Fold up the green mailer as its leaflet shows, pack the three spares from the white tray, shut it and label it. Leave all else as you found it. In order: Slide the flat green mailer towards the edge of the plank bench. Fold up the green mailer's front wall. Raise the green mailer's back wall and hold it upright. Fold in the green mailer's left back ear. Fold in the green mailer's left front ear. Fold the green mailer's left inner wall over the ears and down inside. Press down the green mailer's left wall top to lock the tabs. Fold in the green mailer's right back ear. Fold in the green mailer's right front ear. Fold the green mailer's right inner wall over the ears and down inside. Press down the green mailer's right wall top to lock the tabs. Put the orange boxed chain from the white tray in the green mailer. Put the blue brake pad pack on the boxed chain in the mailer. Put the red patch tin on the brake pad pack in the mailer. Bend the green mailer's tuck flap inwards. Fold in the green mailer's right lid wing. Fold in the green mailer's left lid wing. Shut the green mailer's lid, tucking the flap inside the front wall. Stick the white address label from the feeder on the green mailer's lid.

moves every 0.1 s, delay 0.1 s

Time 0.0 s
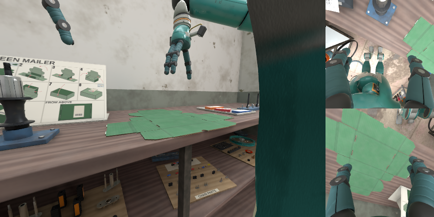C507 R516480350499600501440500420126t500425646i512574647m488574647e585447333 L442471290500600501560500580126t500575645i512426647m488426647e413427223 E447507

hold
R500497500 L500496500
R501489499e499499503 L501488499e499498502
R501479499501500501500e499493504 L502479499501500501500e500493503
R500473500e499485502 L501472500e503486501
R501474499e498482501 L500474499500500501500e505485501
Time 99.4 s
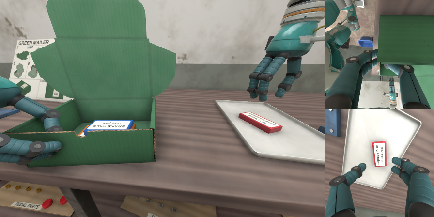C525 R570520318500600500403500474057t500461646i512535646m488535646e615438263 L453532284563577500500500600000t500507645i512493646m488494646e364459238 E500525

hold
Ri500501500
R499500500
hold
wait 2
R500521499
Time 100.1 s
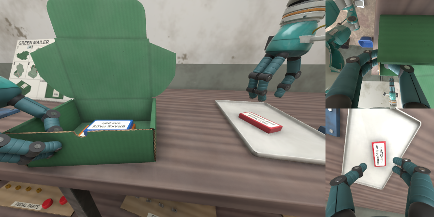C525 R570520318500600500403500475059t500461645i512537646m488537646e615438264 L453532284563577500500500600000t500507645i512493646m488494646e364459238 E500525

R500540498e497512509
R501542498
R500533499
R500523500
R500514500t500504500i500496500m500496500
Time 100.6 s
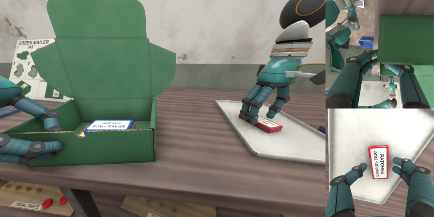C525 R570537317500600500403500475059t500461645i512537646m488537646e614444267 L453532284563577500500500600000t500508645i512493646m488494646e364459238 E500525

R500506500t500505500i500495500m500495500
R500502500t500505500i500495500
Rt500505500i500495500m500495500
Rt500505500i500495500m500495500
Rt500505500i500495500m500495500
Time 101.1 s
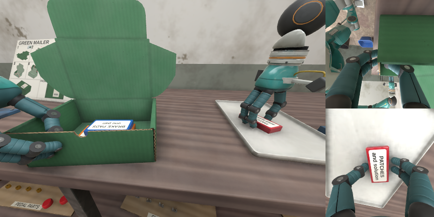C525 R569539317500600500403500474049t500467646i512533646m488533646e614446268 L453532284563577500500500600000t500508645i512493646m488494646e364459238 E500525

Rt500505500i500495500m500495500
Rt500505500i500495500m500495500
Rt500501500i500495500m500495500
Rt500504499i500498500m500498500
Rt500509498i500495499m500495499
Rt500514496i500492498m500492498
Rt500514496i500491498m500491498
Rt500514496i500489498m500490498
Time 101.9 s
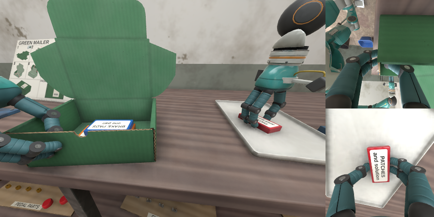C525 R569539317500600500403500474040t500471645i512529646m488529646e614445268 L453532284563577500500500600000t500508645i512493646m488494646e364459238 E500525

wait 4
R501501500
R501496500
R501488500
R499473501
R499462501
R500457501
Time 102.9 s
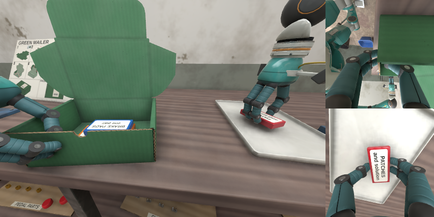C525 R570533317500600500403500475040t500471645i512528647m488529646e614443266 L453532284563577500500500600000t500507645i512493646m488494646e364459238 E500525

R500459501e501482490
R499474501
hold
R500501500
hold
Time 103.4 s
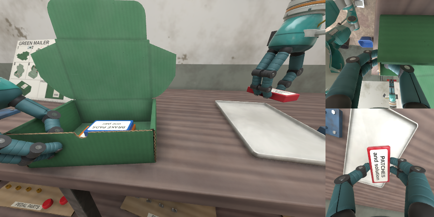C525 R570517317500600500403500475040t500471645i512528647m488529646e615437262 L453532284563577500500500600000t500508645i512493646m488494646e364459238 E500525

R498500500500498500500
R485499496500488500500
R471498492500478500500
R465498490500474500500
R464498490500473500500
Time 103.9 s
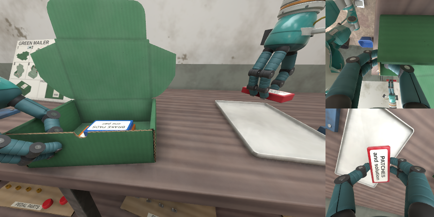C525 R563517315500600500409500458040t500471645i512528647m488529646e613436264 L453532284563577500500500600000t500508645i512493646m488494646e364459238 E500525

R465498490500473500500
R465497491500473501500
R465497491499474501500e481497514
R464498490499474500500e478496515
R464498490500473500500e478496514
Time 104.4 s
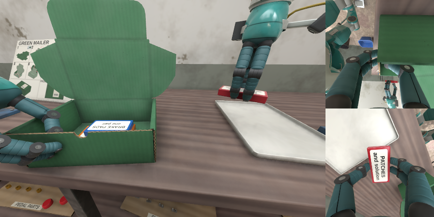C525 R544515310500600500441500419040t500471645i512528647m488529646e604435272 L453532284563577500500500600000t500507645i512493646m488494646e364459238 E500525

R464498490500473501500
R463497490500474501500
R460498490500475500500
R454498493500480500500
R449499496500486501500
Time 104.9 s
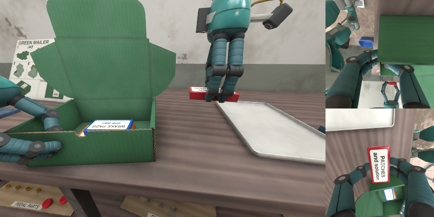C525 R523514304500600500488500401040t500471645i512528647m488529646e591434280 L453532284563577500500500600000t500508645i512493646m488494646e364459238 E500525

R446500498500493501500
R445500499500498500500e448500512
R446500500
R446500501
R446500501
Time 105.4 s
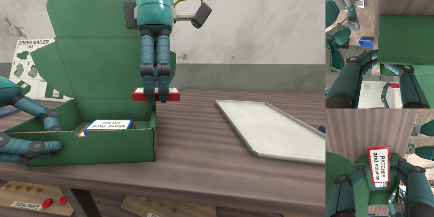C525 R494513302501600500501500400040t500471645i512528647m488529646e564435288 L453531284563577500500500600000t500508645i512493646m488494646e364459238 E500525

R447502500
R454513502
R464521504
R481516503
hold
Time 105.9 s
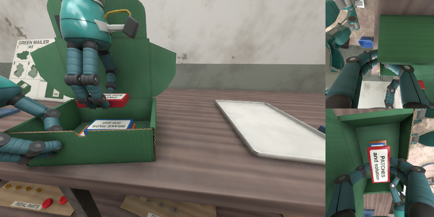C525 R468518303501600500501500400040t500471645i512528647m488529646e539442288 L453531284563577500500500600000t500507645i512493646m488494646e364459238 E500525

R500500501
hold
R500503500
R502515499500499500500
R503527498
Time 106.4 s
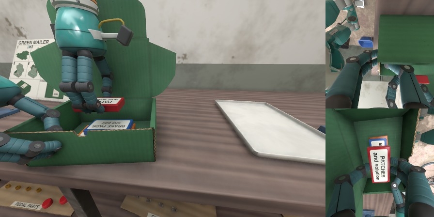C525 R466520303500600500501500400040t500471645i512528647m488529646e537444288 L453531284563577500500500600000t500507645i512493646m488494646e364459238 E500525

R502527499500499500500
R500520500
R500512501
R500506500t500510498i500492498m500492498
Rt500503499i500497499m500497499
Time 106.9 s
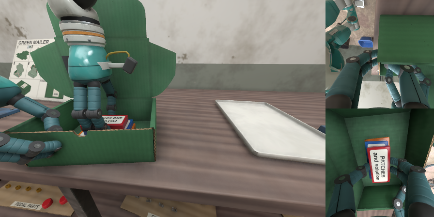C525 R467531303500600500502500400040t500471645i512528647m488529646e537450289 L453531284563577500500500600000t500507645i512493646m488494646e364459238 E500525

Rt500499500i500501500m500501500
Rt500498500i500502500m500502500
Rt500497500i500504500m500504500
Rt500496500i500504500m500505500
Rt500494500i500505500
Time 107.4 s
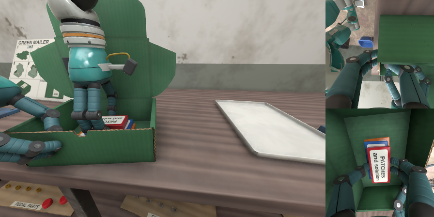C525 R467532303500600500502500400046t500469645i512531647m488532646e537450289 L453531284563577500500500600000t500508645i512493646m488494646e364459238 E500525

Rt500494500 Lm500518491
Rt500495500
Rt500499500
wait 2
R500498501
R500486501
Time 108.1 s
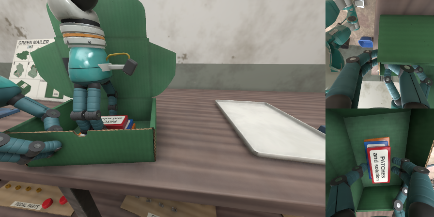C525 R467532303500600500502500400055t500463645i512535646m488535646e537450289 L453531284563577500500500600000t500507645i512493646m488494646e364459238 E500525

R500472500
R500462496
R502460492499501501500t500499500i500502500m500502500 Lt500484492i500514493m500514494
R510465494497505510500 L499502499t500494497i500505498m500505498
R519471498495510519500e559487504 L500500499t500501500i500499500m500499500
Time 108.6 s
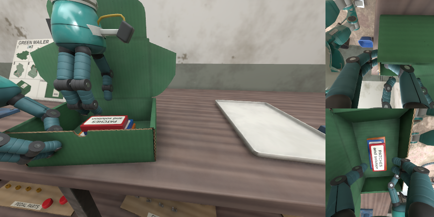C525 R467516301499600500502500400055t500463645i512535646m488535646e540441288 L453531284563577500500500600000t500508645i512493646m488494646e364459238 E500525

R524474501493512523500 Lt500502500i500498500m500498500
R524474500493512524500 L502500500500500502500t500503500i500497500m500497500
R524476499493512524500 L514498500499499507500t500504500i500496500m500496500
R524474500494511524500 L528494501499498514500t500507500i500494500m500493500
R525476502496509524500 L535492503499497517500t500505500e523506549
